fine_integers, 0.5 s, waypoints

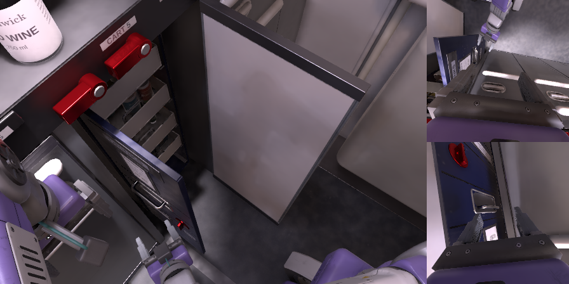R 506 22 700, 82 -29 -50, 34 94 1, 70. L 492 105 1066, 0 0 -100, 0 100 0, 94. Camera 271 51 1541, 29 -35 -89, -80 -61 -3
50568,2219,70021,3705,20673,-1958,7000,49244,10520,106625,3,31413,2,9400

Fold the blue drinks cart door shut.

50939,2109,62796,3786,20324,-2290,7000,49222,10512,99833,1,31414,-1,9400
